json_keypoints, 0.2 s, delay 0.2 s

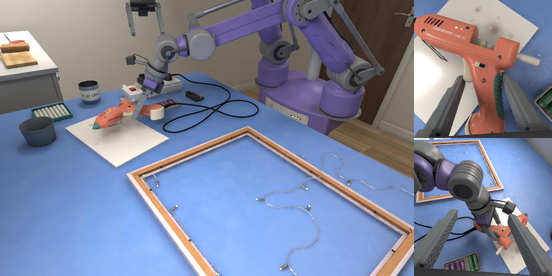R 551 -211 301, 27 75 -60, 95 -33 1, 80. L 640 -160 63, 39 -26 -88, -55 -83 0, 57. Camera 941 599 484, -52 -65 -55, -79 61 4
{"right": {"points": [519.0, -301.5, 373.4, 503.8, -194.9, 300.6, 598.3, -227.5, 301.7]}, "left": {"points": [593.6, -129.5, 168.9, 619.0, -192.5, 62.6, 661.9, -128.0, 62.9]}}

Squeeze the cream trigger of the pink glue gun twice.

{"right": {"points": [518.8, -301.5, 373.5, 503.6, -194.9, 300.7, 598.1, -227.5, 301.8]}, "left": {"points": [593.6, -129.5, 169.9, 621.7, -188.3, 63.6, 659.1, -132.2, 63.9]}}
